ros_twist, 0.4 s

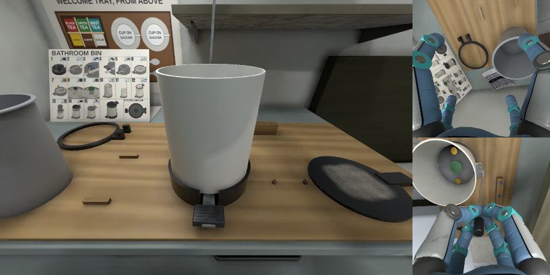R 517 -17 399, 5 3 -100, 69 -72 1, 0, tips 0 -7 122, 5 0 122, 0 4 121, -8 0 122. L 424 269 385, 22 0 -98, -89 -42 -20, 116, tips 0 64 123, 65 0 123, 0 -65 123, -65 0 123. Base. Head 0 32. Camera 166 0 273, 85 0 -52, 0 -100 0

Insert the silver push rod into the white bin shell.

right_twist: {linear: {x: -0.011, y: -0.008, z: -0.007}, angular: {x: 0.04, y: -0.06, z: 0.00}}
right_gripper: {position: 0.000}
right_thumb: {thumb_x: 0.000, thumb_y: 0.000, thumb_z: 0.000}
right_index: {index_x: 0.000, index_y: 0.000, index_z: 0.000}
right_middle: {middle_x: 0.000, middle_y: 0.000, middle_z: 0.000}
right_ring: {ring_x: 0.000, ring_y: 0.000, ring_z: 0.000}
left_twist: {linear: {x: 0.000, y: 0.000, z: 0.000}, angular: {x: 0.00, y: 0.00, z: 0.00}}
left_gripper: {position: 0.116}
left_thumb: {thumb_x: 0.000, thumb_y: 0.000, thumb_z: 0.000}
left_index: {index_x: 0.000, index_y: 0.000, index_z: 0.000}
left_middle: {middle_x: 0.000, middle_y: 0.000, middle_z: 0.000}
left_ring: {ring_x: 0.000, ring_y: 0.000, ring_z: 0.000}
cmd_vel: {linear: {x: 0.000, y: 0.000}, angular: {z: 0.000}}
head: {pan: 0.00, tilt: 0.00}
